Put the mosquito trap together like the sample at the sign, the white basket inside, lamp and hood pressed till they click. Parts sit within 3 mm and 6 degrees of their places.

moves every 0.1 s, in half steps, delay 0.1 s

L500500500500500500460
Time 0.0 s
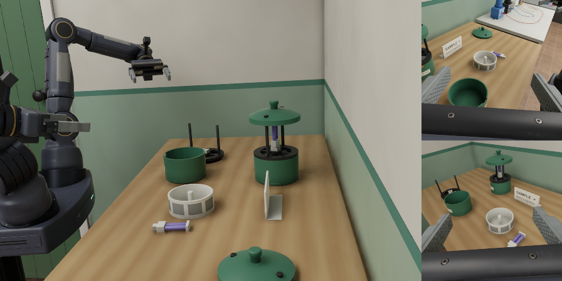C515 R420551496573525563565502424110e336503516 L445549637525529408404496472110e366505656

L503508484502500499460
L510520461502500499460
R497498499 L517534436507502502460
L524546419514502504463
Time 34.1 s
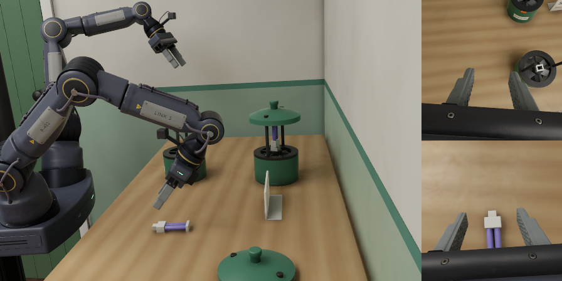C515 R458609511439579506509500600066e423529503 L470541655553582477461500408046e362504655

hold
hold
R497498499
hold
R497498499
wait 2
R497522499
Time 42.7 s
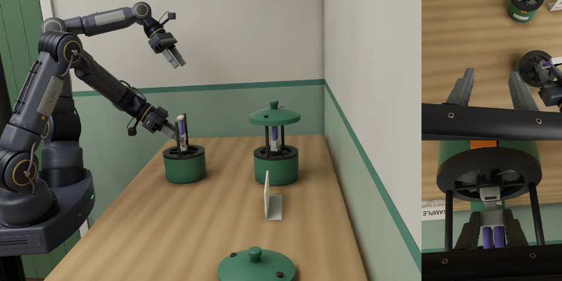C515 R469596606578561487517501599031e397513557 L470541655553582477461500408046e362504655

hold
R497500499
R499504498
R499508498
R499510496
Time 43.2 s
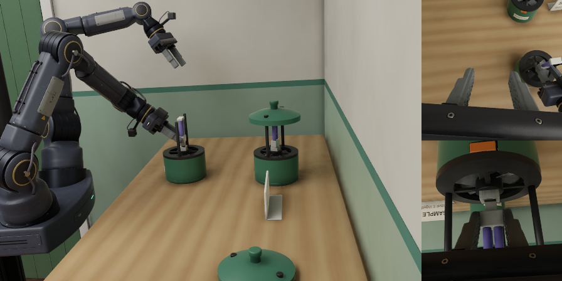C515 R470597606578561487517501599031e397513557 L470541655553582477461499408046e362504655

R497508497
R497508499
R497508499
R499508498
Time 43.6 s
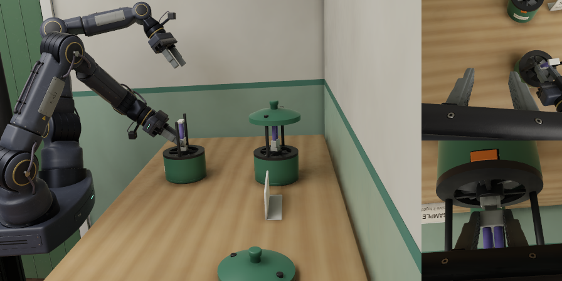C515 R469599606578561487517501599031e397514558 L470541655553582477461500408046e362504655

R499510498
R497510499
R497514499
R497518499
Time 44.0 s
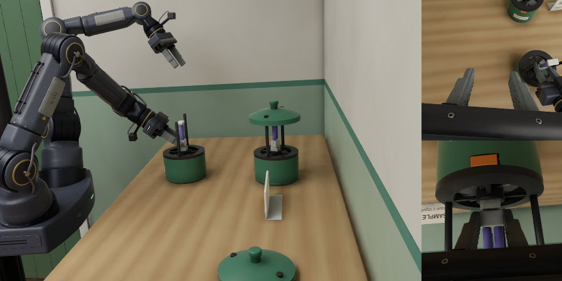C515 R470600606579560486517500599031e397515559 L470541655553582477461500408046e362504655

R497522499
R499524498
R499500498501500502500
hold
hold
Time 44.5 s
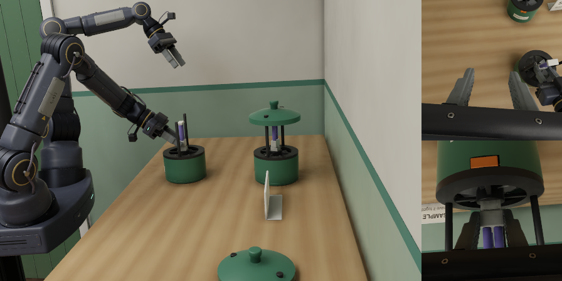C515 R469600606579560486517500599031e397515560 L470541655553582477461500408046e362504655

hold
hold
hold
R499500496501500502517
hold
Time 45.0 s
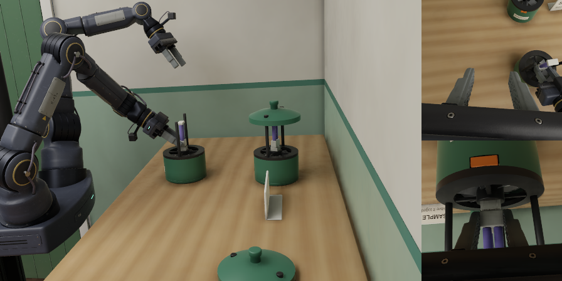C515 R469600606578561486517501599031e397515559 L470541655553582477461500408046e362504655

hold
hold
R496494499
R484480501
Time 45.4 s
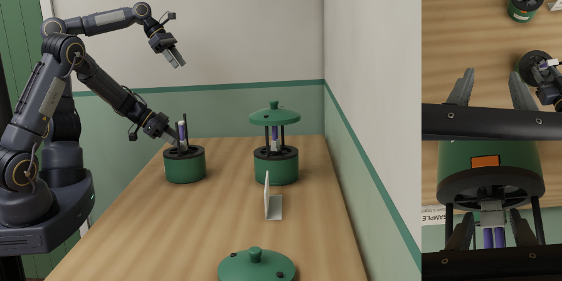C515 R470600606578562486517501599048e398515559 L470541655553582477461500408046e362504655

R472462503
R463448504
R459442505
R456436506
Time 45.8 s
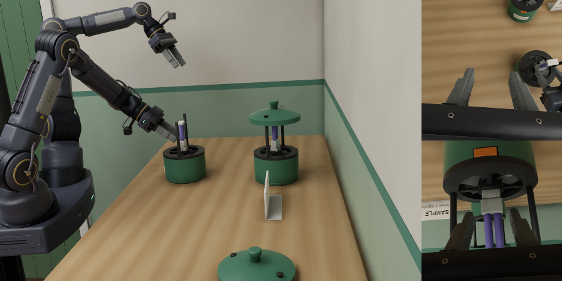C515 R465593607578562487517500599048e394511556 L470541655553582477461499408046e362504655

R458436505
R463446504
R473460501
R487478500
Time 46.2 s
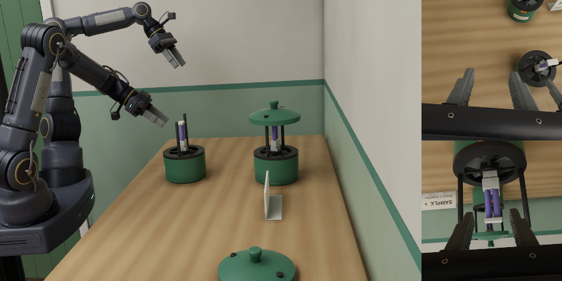C515 R456580608578562487517500599048e388507551 L470541655553582477461499408046e362504655

R496494499
hold
hold
R507492477502502499518
